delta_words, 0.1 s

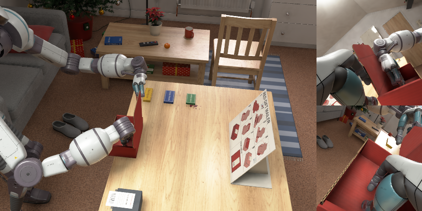R -138 1369 1318, 1 100 1, 13 -1 99, 12, tips 22 36 152, 23 82 154, 9 54 91. L -80 1263 1524, 8 71 -70, -9 70 70, 18, tips 22 -31 153, 23 -85 154, 9 -54 93. Base. Camera 2161, 1 64 76, 100 -2 0

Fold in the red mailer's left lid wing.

R left 2 down 17 near 3 tipnear 1 tipleft 1 open 6t500496501i499503501m500500500 L left 20 up 2 near 22 ccw 5 open 1i500499500m500500500 B500500500
